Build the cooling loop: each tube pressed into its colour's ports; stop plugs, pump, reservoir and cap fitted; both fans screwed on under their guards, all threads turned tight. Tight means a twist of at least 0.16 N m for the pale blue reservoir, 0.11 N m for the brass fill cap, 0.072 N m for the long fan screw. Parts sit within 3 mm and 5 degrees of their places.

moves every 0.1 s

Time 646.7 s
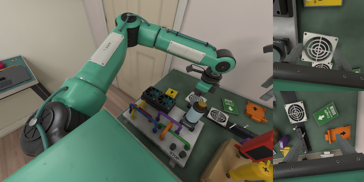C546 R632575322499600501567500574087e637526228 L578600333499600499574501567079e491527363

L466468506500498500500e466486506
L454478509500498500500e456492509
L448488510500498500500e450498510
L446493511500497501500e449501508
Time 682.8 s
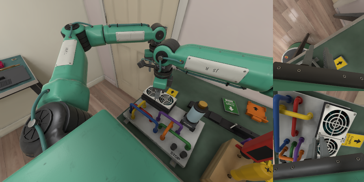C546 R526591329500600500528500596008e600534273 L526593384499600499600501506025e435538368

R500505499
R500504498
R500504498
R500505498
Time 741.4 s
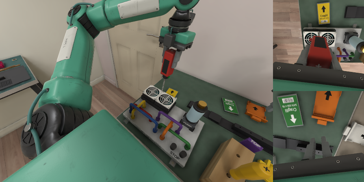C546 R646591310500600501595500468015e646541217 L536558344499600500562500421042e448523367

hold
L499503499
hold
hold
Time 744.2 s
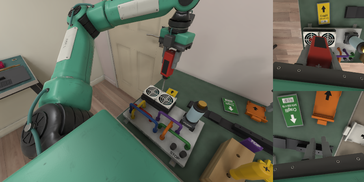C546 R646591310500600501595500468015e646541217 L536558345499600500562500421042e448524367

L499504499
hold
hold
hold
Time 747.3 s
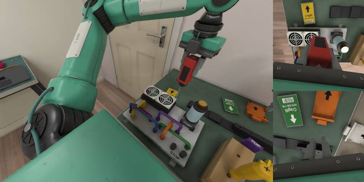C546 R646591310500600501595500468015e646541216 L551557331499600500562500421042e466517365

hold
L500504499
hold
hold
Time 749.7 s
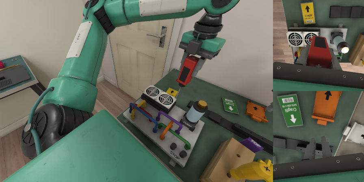C546 R646591310500600501595500468015e646541217 L551558331499600500562500421042e466518365

hold
hold
hold
hold
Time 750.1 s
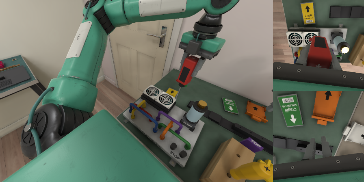C546 R646591310500600501595500468015e646541217 L551558331499600500562500421042e466518365

hold
L499504499
hold
hold
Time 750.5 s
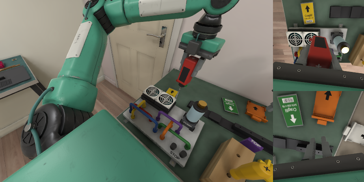C546 R646591310500600501595500468015e646541217 L551558331499600500562500421042e466518365

hold
hold
hold
hold
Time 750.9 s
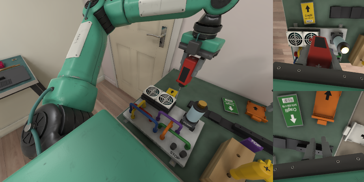C546 R646591310500600501595500468015e646541217 L551558331499600500562500422042e466518365

hold
L500504499
hold
hold
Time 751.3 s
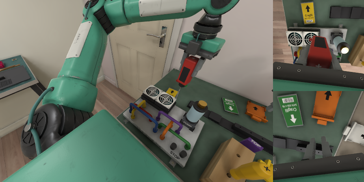C546 R646591310500600501595500468015e646541217 L551558331499600500563500422042e466518365

L499499499
L501494498
L512488491
L525482483
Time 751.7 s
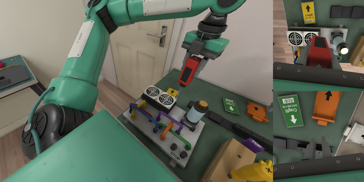C546 R646591310500600500595500468015e646540216 L552558330496600500563502422042e469517364

L540478472e539485486
L546482466e543486483
L544491465e549488479
L541494463e549491477
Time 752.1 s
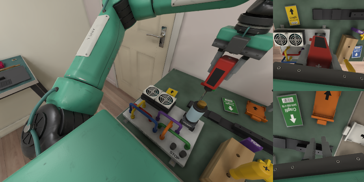C546 R646591310500600501595500468015e645540216 L572552316499600499562500421042e487511357

L536495458e546492475
L530496452e542492474
L523498448e538493473
L517500447e534493473
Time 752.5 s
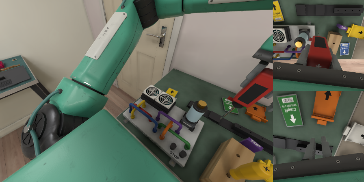C546 R646591310500600501595500468015e645540217 L585551296499600499562500421042e505507346

L512502446e530494473
L507505447e527495474
L503510452
L501512461
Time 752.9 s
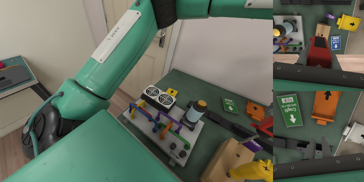C546 R646591310500600501595500468015e645541217 L588555275499600499562500421042e516504335

L500512475
L499510488
L498505496
hold
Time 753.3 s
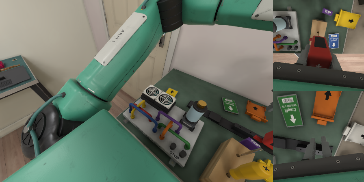C546 R646591310500600501595500468015e645541217 L589558269499600499562500421042e520506332

L498498500
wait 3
L498498501
L497498502
hold
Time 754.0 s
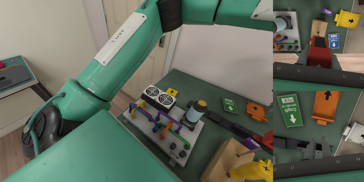C546 R646591310500600501595500468015e645541217 L588558270499600499562500421042e520506333

hold
hold
L498499499
L498500499
L498502498
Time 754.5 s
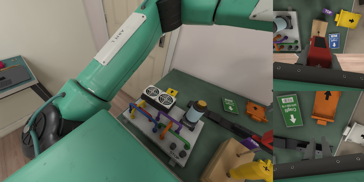C546 R646591310500600501595500468015e645541217 L588559270499600499562500421042e520506333

L498504498e500500500
L498504499
L498503500
L498504501
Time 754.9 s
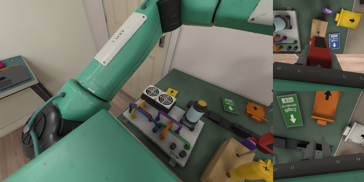C546 R646591310500600501595500468015e645541217 L588561269499600499562500421042e520506333

L499504500
L499504500
L498504499
L498504499
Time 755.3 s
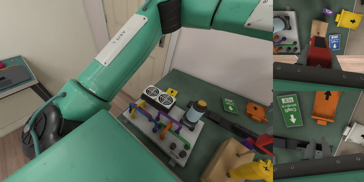C546 R646591310500600501595500468015e645541217 L588564269500600499562500421042e520507333

L498502500
hold
hold
L498503499
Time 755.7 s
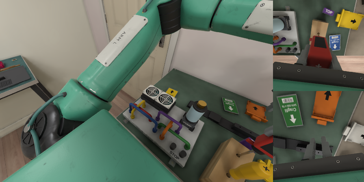C546 R646591310500600501595500468015e645541217 L588565270500600499562500421042e521508334

L498508499
L498514499
L498517500e504508502
L498518500
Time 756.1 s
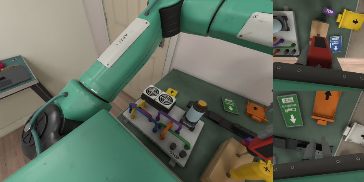C546 R646591310500600501595500468015e645541217 L588569269500600500562500421042e522510334

L498516499
L498512499
L498507499
L498503500
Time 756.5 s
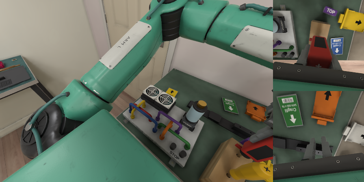C546 R646591310500600501595500468015e645541217 L588577269500600500562500421042e523513335

L498501499
hold
hold
L498500500
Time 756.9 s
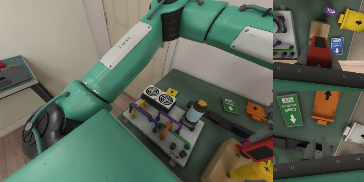C546 R646591310500600501595500468015e645541217 L588577269500600500562500421042e523513335

L498500500500500500516
hold
hold
hold
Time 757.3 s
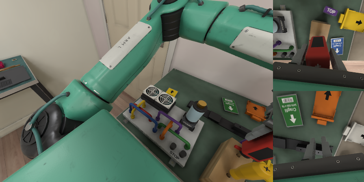C546 R646591310500600501595500468015e645541217 L588577269500600500562500421058e523513335

hold
hold
L498494500
L498488500
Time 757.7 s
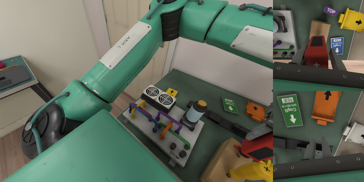C546 R646591310500600501595500468015e645541217 L588576269499600500562500421058e523513335

L499477500e496491497
L499468500e495487496
L497459500500499500500e493484495
L496455502500497500503e491482495
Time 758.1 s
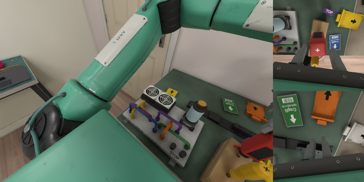C546 R646591310500600501595500468015e645540217 L588561270500600500563500422058e520507334

L492457506499492500500e487482497
L488463509500487500500e484483500
L487471509500487500500e485487502
L490479508500489500500e488490502
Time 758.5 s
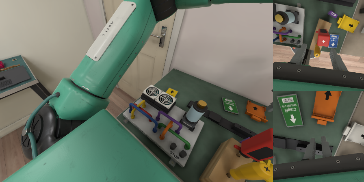C546 R646591310500600501595500468015e645541217 L584547273500600499575500433061e514499333

L493488506500492500500
L495493503500495500500
L497497501
hold
